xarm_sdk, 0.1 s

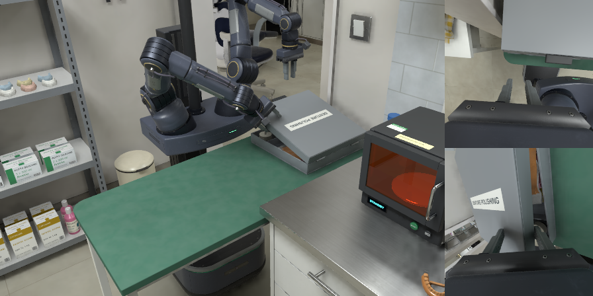R 373 116 126, -17 70 -69, -19 -71 -68, 64. L 215 338 217, 0 0 -100, 3 -100 0, 27. Base. Camera 1493 -766 804, -76 44 -48, 53 84 -6
right.set_servo_cartesian([372.9, 115.6, 126.2, -135.6, 14.4, -1.1])
right.set_gripper_position(495)
left.set_servo_cartesian([214.7, 337.8, 216.8, -180.0, -0.3, 1.8])
left.set_gripper_position(210)
base.move(0.0, 0.0, 0.0)

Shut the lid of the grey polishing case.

right.set_servo_cartesian([369.0, 116.4, 116.3, -135.8, 11.9, -1.1])
right.set_gripper_position(491)
left.set_servo_cartesian([214.6, 338.0, 216.7, -180.0, -0.3, 1.8])
base.move(-0.1, 0.0, 0.0)
